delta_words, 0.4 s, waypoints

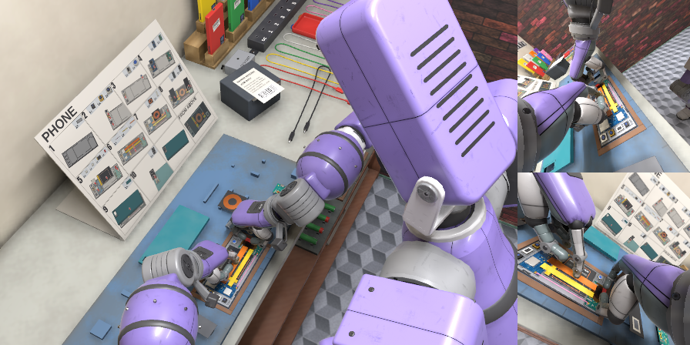R -22 1044 651, 0 100 0, -88 0 48, 2, tips 18 35 106, 19 60 107, 7 43 69, -10 41 61. L -91 1028 544, -1 100 -1, -46 -1 -89, 0, tips 33 -78 94, 29 -110 121, 5 -40 64, -10 -38 59. Base. Camera 1057, 0 78 63, 100 0 0

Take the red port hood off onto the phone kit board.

R left 1 up 2 close 2t501507497i501493497m500500497r500502496 L down 6 near 1 tipnear 1 tipleft 1t500499500i499502501m500500500r500500500 B500500500
